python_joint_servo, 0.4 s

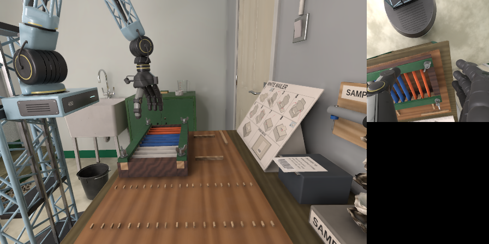R joints 23 19 36 141 -25 26 -34, 455 65 145, 0 0 -100, 37 93 0, 132, tips 0 -80 176, 30 76 178, 0 75 178, -30 77 179. Torso joints 566. Camera 595 -820 322, 3 96 -27, 100 -4 -5
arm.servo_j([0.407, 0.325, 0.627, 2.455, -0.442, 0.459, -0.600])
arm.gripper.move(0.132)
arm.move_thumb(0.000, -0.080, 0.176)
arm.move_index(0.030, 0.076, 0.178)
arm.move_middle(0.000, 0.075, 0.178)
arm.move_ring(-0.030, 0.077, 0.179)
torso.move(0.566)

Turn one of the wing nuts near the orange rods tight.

arm.servo_j([0.427, 0.325, 0.654, 2.454, -0.451, 0.467, -0.674])
arm.gripper.move(0.105)
arm.move_thumb(0.000, -0.069, 0.176)
arm.move_index(0.030, 0.059, 0.178)
arm.move_middle(0.000, 0.058, 0.178)
arm.move_ring(-0.030, 0.060, 0.179)
